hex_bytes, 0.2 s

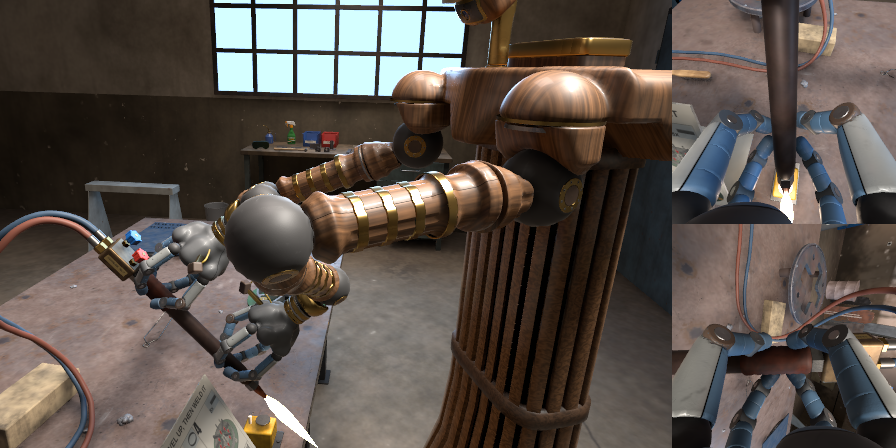R -360 422 856, -79 62 -6, -48 -55 68, 41, tips 0 -35 177, 27 -10 175, -8 26 175, -28 6 175. L -220 597 868, -78 62 -5, -48 -55 68, 35, tips 0 30 177, 24 -6 176, 5 -25 176, -27 5 175. Base. Camera 1571, 1 31 95, 100 -3 0

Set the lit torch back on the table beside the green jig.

800800800800800800DDD80080080080D800800800800800800800800800800800800800800E60800800800800800800800800800800800800800800800
